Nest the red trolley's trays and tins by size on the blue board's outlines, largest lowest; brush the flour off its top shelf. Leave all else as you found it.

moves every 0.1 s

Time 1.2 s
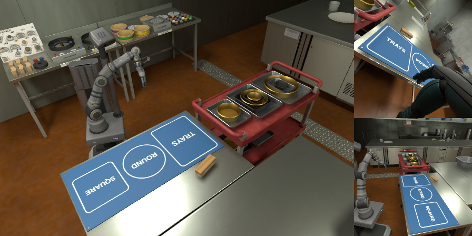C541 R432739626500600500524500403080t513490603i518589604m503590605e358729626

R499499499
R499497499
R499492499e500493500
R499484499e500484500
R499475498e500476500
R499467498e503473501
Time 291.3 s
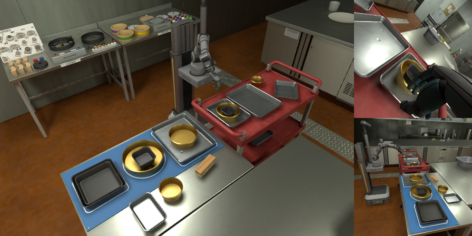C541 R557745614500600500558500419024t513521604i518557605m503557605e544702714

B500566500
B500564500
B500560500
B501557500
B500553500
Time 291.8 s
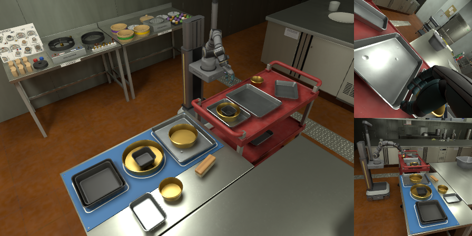C541 R585745634500600500558500419024t513521604i518557605m503557605e569702732

B500550500
B500546500
B500543500
B500539500
B500534500
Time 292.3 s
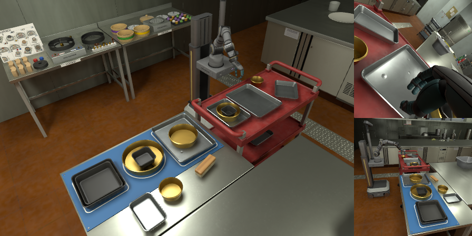C541 R603745648500600500558500419024t513521604i518557605m503557605e588702745

B501530500
B500526500
B500522500
B500517500
B500512500
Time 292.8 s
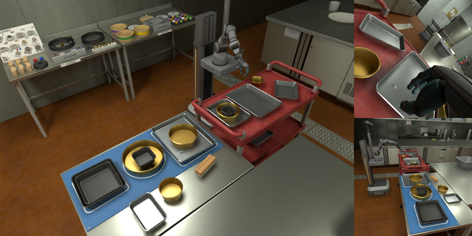C541 R613745655500600499558500419024t513521604i518557605m503557605e598702753

B500508500
hold
hold
hold
hold
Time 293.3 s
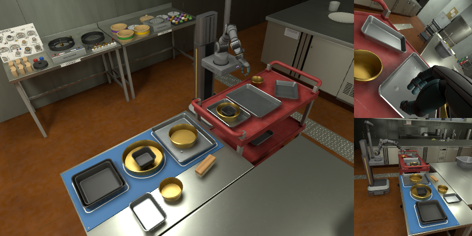C541 R615745656500600500558500419024t513521604i518557605m503557605e599702754

hold
R492502508
R483505518
R469509532
R459512543
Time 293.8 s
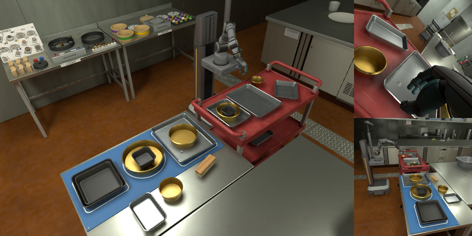C541 R610747661500600499558500419024t513521604i518557605m503557605e598699758

R451515550
R449516553
R455514548
R464512539
R476508526
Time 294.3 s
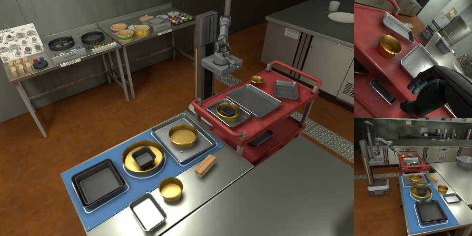C541 R594752680500600499558499419024t513521604i518557605m503557605e592692774

hold
hold
R499501501501500500500
R500500500
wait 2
R500503499e500504499
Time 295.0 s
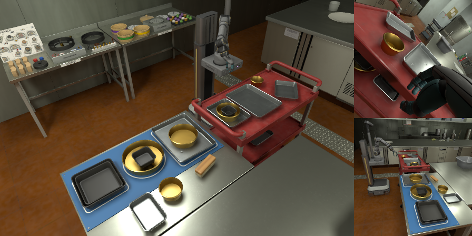C541 R591753682500600500558500419024t513521604i518557605m503557605e591692777

R500510499e500510499
R500518499e500519499
R500527500e500525499
R500534500e500529499
R501535500e500530499
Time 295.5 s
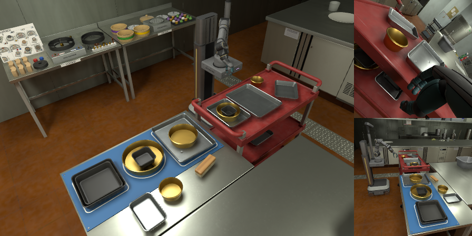C541 R591761682500600500558500419024t513521604i518557605m503557605e591698776

R501533500e500530499
R501531499e500530499
R500530499e500530499
R500530499e500530499
R500529500e500530500
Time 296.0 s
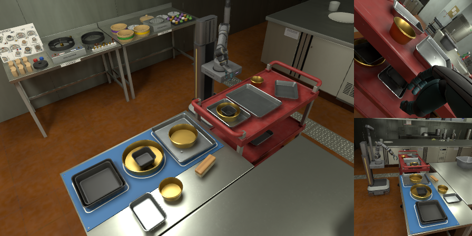C541 R591772682500600500558500419024t513521604i518557605m503557605e591709776

R500529500e500530500
R500529500e500530500
R500529500e500530500
R500529499e500530499
R500526499e500530500
